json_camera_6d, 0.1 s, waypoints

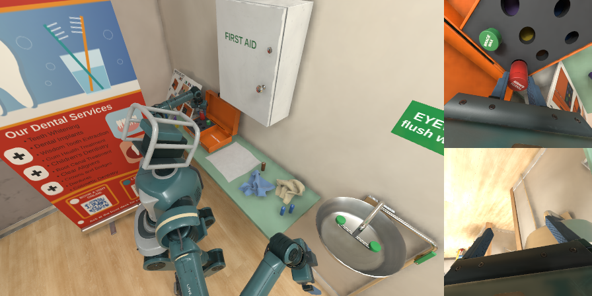R 292 397 663, 60 60 52, 7 -69 72, 110. L -148 -254 1503, 11 53 84, -97 -13 21, 37. Base. Camera 935, -4 -73 -69
{"right": {"position": [0.292, 0.397, 0.663], "rotation": [-0.796, 0.398, 0.457, 0.067, -0.691, 0.719], "gripper": 0.110}, "left": {"position": [-0.148, -0.254, 1.503], "rotation": [-0.222, 0.840, -0.496, -0.969, -0.133, 0.209], "gripper": 0.037}, "base": [0.000, 0.000, 0.000]}

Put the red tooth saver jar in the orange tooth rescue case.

{"right": {"position": [0.293, 0.397, 0.663], "rotation": [-0.796, 0.401, 0.453, 0.062, -0.691, 0.720], "gripper": 0.110}, "left": {"position": [-0.148, -0.250, 1.507], "rotation": [-0.222, 0.839, -0.496, -0.969, -0.133, 0.209], "gripper": 0.032}, "base": [0.001, 0.000, 0.000]}
